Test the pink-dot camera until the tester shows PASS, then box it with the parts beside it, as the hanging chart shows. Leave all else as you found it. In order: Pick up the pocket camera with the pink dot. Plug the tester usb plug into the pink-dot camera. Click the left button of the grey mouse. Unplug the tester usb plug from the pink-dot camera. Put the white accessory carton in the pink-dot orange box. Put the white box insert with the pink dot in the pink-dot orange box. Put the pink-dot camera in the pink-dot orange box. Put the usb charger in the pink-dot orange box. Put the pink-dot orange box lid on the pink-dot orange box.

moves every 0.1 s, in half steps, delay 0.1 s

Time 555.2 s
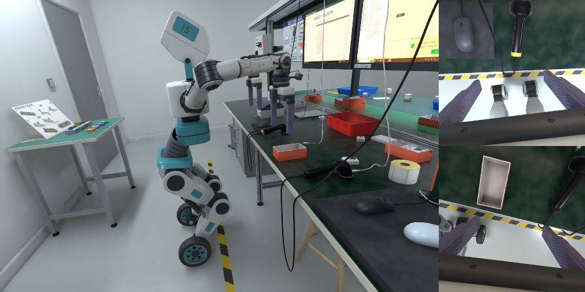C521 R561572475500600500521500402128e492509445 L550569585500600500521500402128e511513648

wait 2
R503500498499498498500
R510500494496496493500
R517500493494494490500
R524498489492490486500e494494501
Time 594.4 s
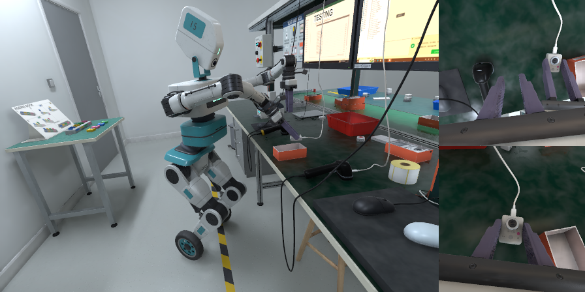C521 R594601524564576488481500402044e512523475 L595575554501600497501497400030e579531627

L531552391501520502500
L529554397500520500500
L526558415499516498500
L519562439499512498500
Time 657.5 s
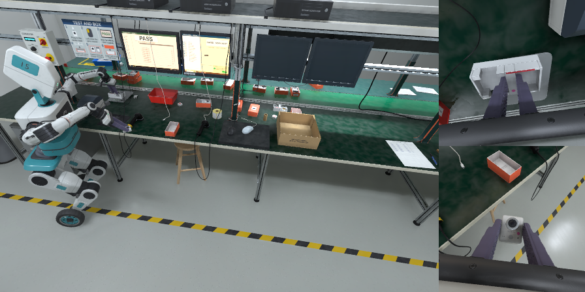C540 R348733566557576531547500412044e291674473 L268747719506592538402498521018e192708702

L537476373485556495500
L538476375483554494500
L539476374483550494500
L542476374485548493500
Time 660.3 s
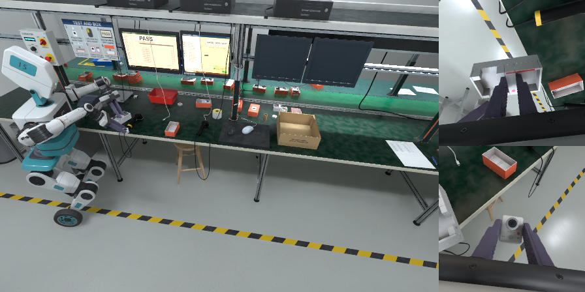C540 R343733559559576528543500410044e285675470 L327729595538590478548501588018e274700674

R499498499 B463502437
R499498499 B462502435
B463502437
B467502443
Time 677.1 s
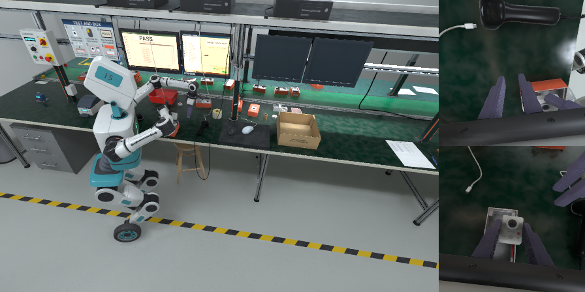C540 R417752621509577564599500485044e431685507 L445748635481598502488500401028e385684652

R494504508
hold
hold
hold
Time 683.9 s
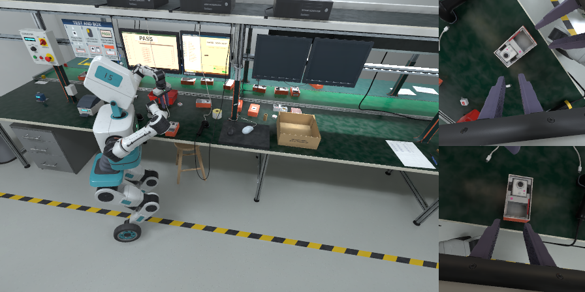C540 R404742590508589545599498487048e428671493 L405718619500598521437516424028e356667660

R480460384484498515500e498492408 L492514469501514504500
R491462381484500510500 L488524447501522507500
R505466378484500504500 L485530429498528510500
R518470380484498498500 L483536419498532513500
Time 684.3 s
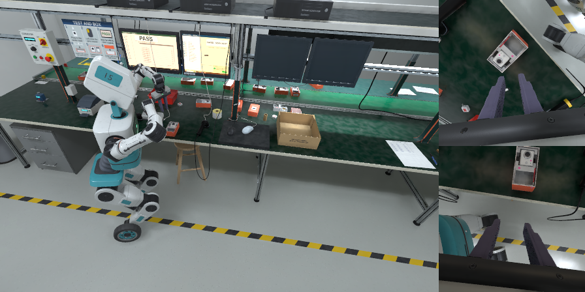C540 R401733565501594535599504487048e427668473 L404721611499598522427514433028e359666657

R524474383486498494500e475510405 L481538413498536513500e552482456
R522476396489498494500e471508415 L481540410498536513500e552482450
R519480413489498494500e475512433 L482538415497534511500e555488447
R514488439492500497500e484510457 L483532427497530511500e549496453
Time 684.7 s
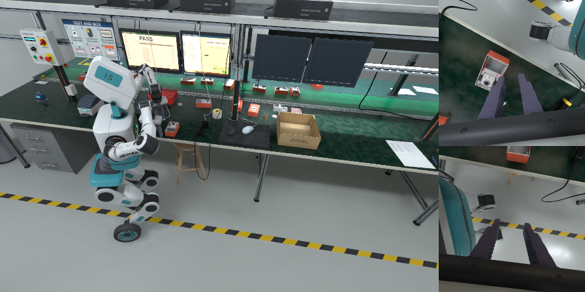C540 R405727541504596528599499488048e422671452 L399730592495597522411506455028e371662647

R509492463493500498500e491506476 L487524443496524510500e539498463
R506496483 L492516463497516506500
L496510479497508503500
L497504491
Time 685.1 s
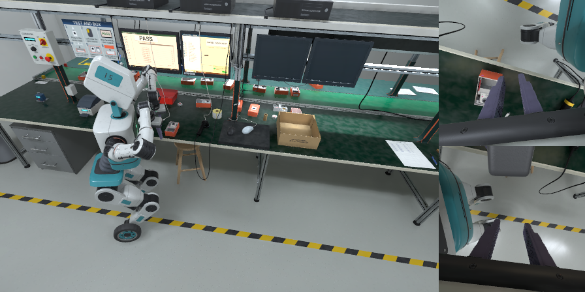C540 R407725534506597524599497489048e420673445 L397735581493597522405500469028e380661638

hold
L500500500
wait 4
L501500501
hold
hold
hold
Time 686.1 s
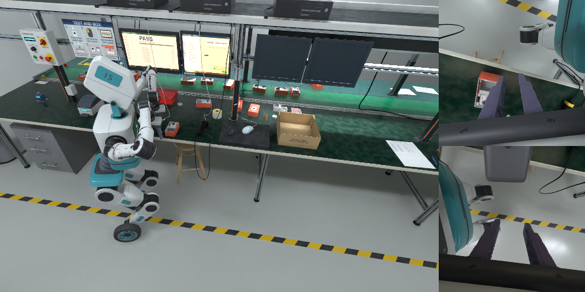C540 R407725534505597524599497489048e420673446 L397735580493597521405500470028e380661638

B498500497
B490500489
B479500478
B468501467
R497498497 L499500499 B459502456
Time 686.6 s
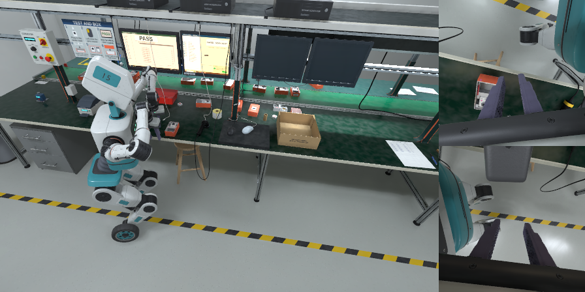C540 R403726531506597523599497485048e413673442 L394735577493597521404499473028e380661635

B451502447
L499500499 B445503440
L499498499 B440504435
R499500501 B436504431
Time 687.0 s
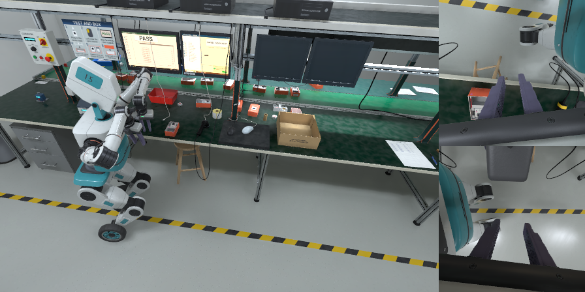C540 R380725517510597522595497470048e376673428 L379735564497597522401499488028e374661624

L500500500 B434504429
R499500499500502500500 B435504429
B438504432
R501500501500500500500 B441504436
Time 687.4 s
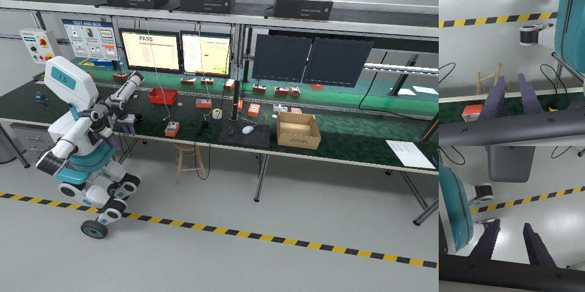C540 R346725504515597520586497450048e323673418 L355735551502597523400500510028e363661610

B446504442
B454503449
B463501459
B472500469
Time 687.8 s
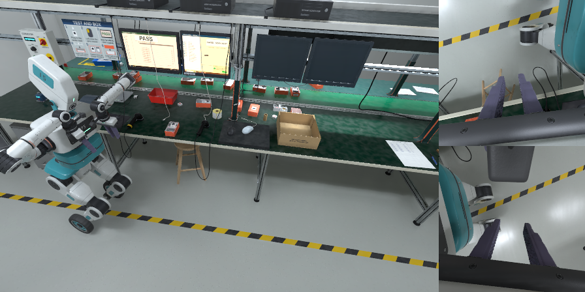C540 R316725500518597517576497435048e278673420 L334735544506597522404500528028e352661601

B482500480
L501500501 B492500491
R504502502
hold
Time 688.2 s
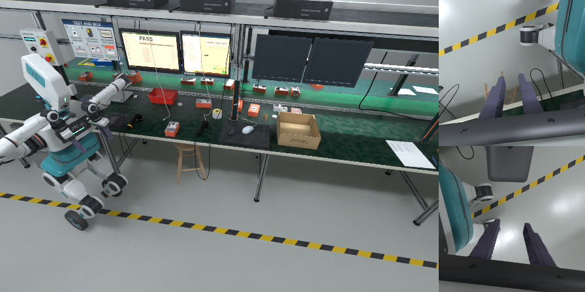C540 R305725500519597516571497430048e261673422 L325735543508597521406500534028e347661598

R500500500
hold
hold
hold
B497500502
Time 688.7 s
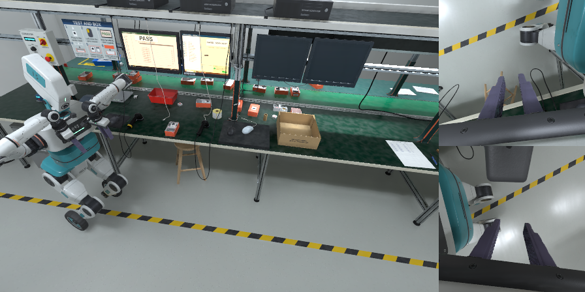C540 R306725500519597516571497430048e262673422 L326735543507597521406500534028e348661598

B488500511
B475500523
B461499535
B450498544
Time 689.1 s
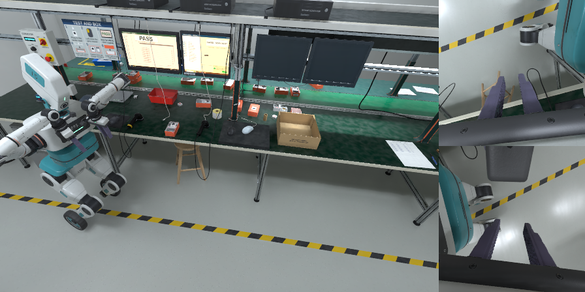C540 R303726504518597517574498433048e261673424 L321735547506597522405499531028e341661603

R499500501 B443497550
L499500501 B441497553
B442497552
B447498548
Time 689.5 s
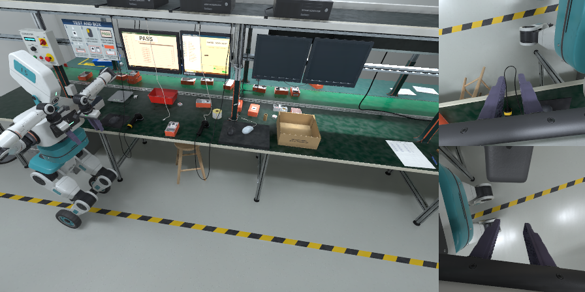C540 R286726520516597519583497444048e257673435 L297735566503597522401500516028e309661624

B455498540
B467499530
B481499518
B494500507
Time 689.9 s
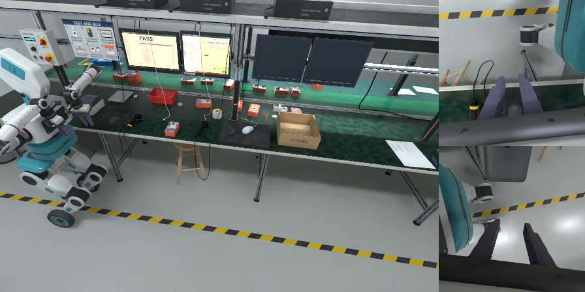C540 R269725532514597521589497455048e252673444 L275735579501597522400500504028e280661638

L503500497
R501500499
hold
hold
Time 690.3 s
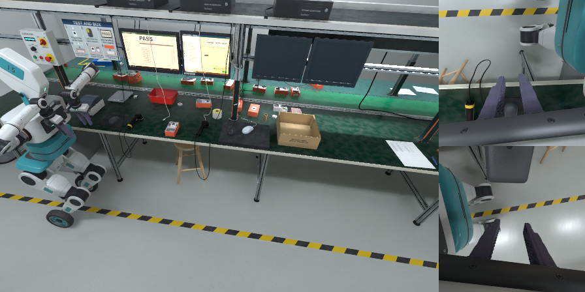C540 R269726532513597521590497456048e252673445 L274735579500597522400500503028e277661639

hold
L501504507494508506528
L504506516486518511500
L508510526476528518500
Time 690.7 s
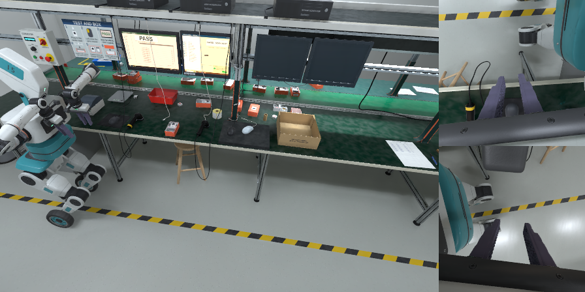C540 R268725532513597521590497456048e251673445 L274735580498598519400497507028e278662641

L509512533467536521500
L509516541463540519500
L507516548460542516500
L507520565456540512500e428596619
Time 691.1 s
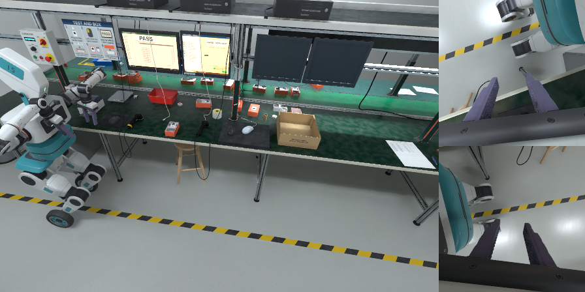C540 R268725532513597521590497456048e251673445 L276738588486599496407489536056e276678662

L507522585457532508500e398596617
L502524600467516501500e380588598
L499526606476504495500e370576575
L498526607480498494500
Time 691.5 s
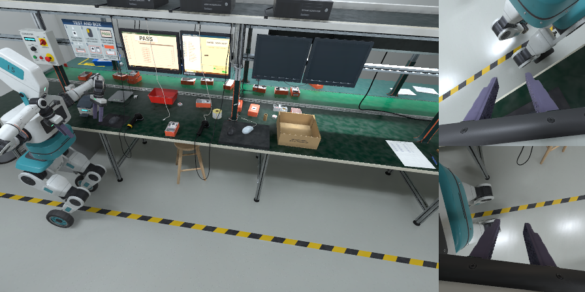C540 R268725533513597521590497456048e251673445 L277743608480593470416499555056e255699686

L498524610483496494500
L499524612483496494500
L499524612485496493500
L502524612490494493500e418536498
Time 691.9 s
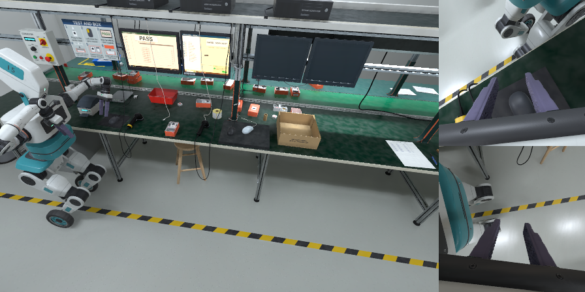C540 R268725532513597521590497456048e251673445 L277749632485588456415512551056e227712695

L505524615496492493500e439532494
L509522616502488493500
L512522616509484492500
L514520619511482492500e472494497
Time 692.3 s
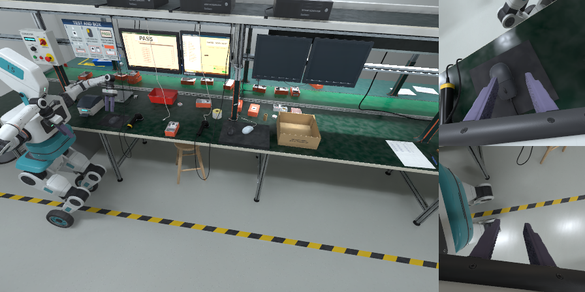C540 R268725533513597521590497456048e251673445 L278754657494587452412518544056e211719694

L514520619511480492500e475486497
L513518621514480492500e484484498
L512514622514480492500
L507510623513480493500
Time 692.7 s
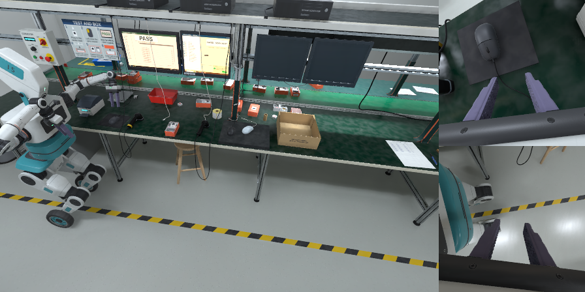C540 R268725532513597521590497456048e251673445 L280758683506591459408521533056e206717693

L503504625514480495500
L499498623517480495500
L500494622520480498500
L513492623525480503500
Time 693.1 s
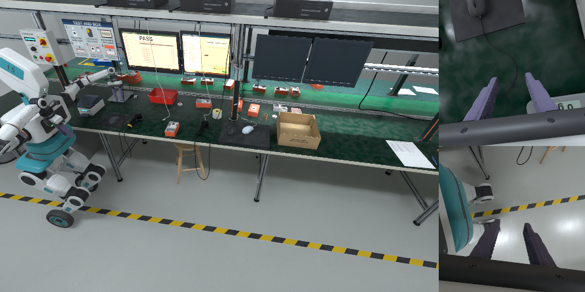C540 R268725532513597521590497456048e251673445 L279759710515594470405522521056e206715693

L530490621532478508500
L551488614542478512500
L566488609546478517500
L569486595546480517500
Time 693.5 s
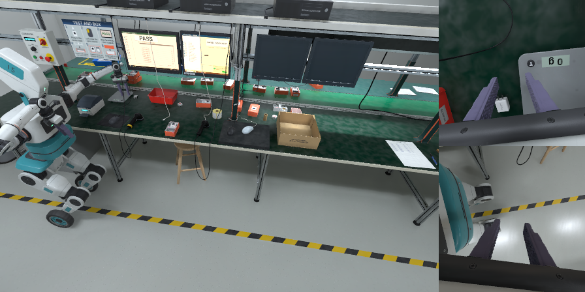C540 R268725532513597521590497456048e251673445 L286757736511599496401511510056e218711695

L563486581542484515500
L547488558532488511500
L530492535521492505500
L517496517
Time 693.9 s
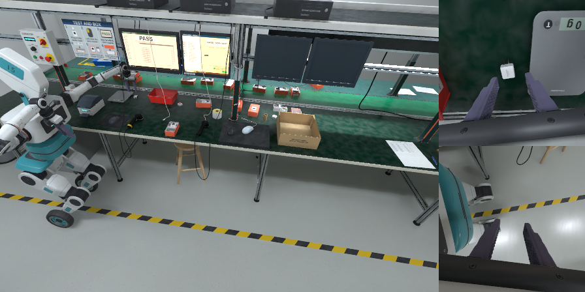C540 R268725532513597521590497456048e251673445 L297755751500598521400500501056e237709693

L510498504
L504498499503500500500
hold
hold
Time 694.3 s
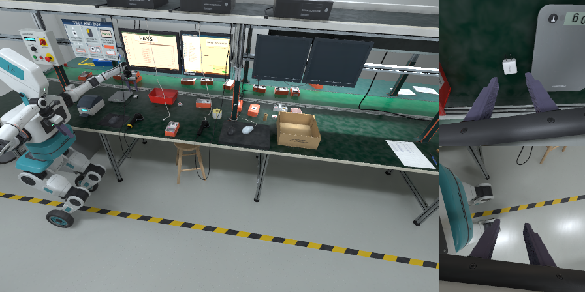C540 R268725532513597521590497456048e251673445 L298754752500597525400500500056e240709693

hold
hold
L503500500
hold
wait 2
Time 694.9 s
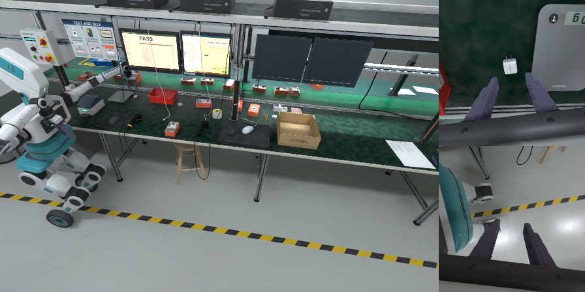C540 R268725532513597521590497456048e251673445 L298754752500597525400500500056e240709693

L501518504
L503538509
L501554510499502499500
L501560507
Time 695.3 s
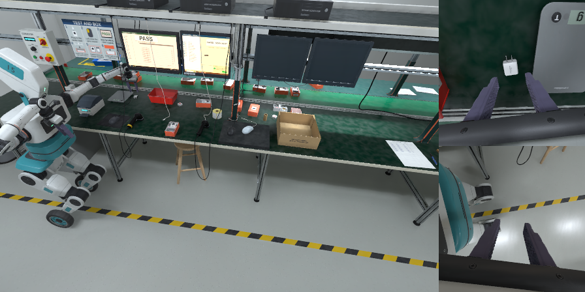C540 R268725532513597521590497456048e251673445 L299758753499597525400499500056e240709693

L501548504
L501530501
L500514500
hold
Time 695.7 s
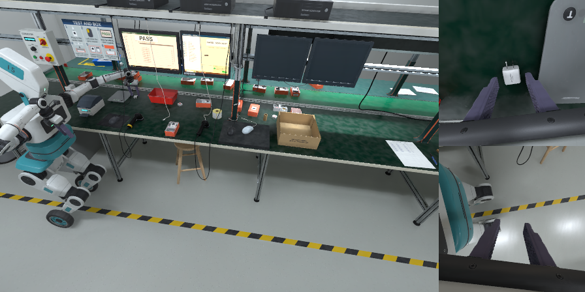C540 R268725532513597521590497456048e251673445 L299768754500597524400500501056e238710693

hold
hold
L500500500500500500468
hold
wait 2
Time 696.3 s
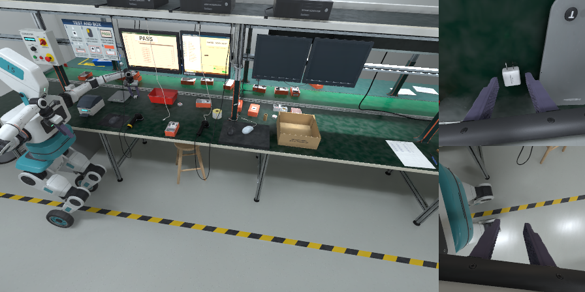C540 R268725532513597521590497456048e251673445 L299769754501597524400500501056e238711693

hold
hold
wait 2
L500478500
L497456494499498499500
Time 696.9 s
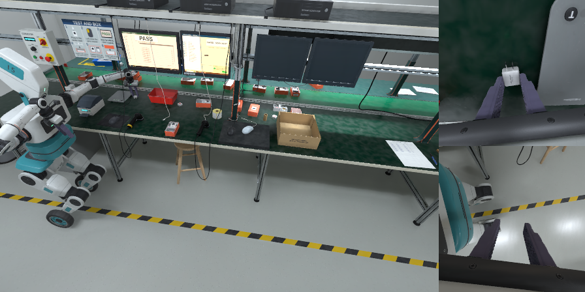C540 R268725532513597521590497456048e251673445 L299769754501597524400500501033e238711693

L484446471486494486500
L469450450472490471500
Re499500499 L456462431460484464500e401510509
L454474417453482462500
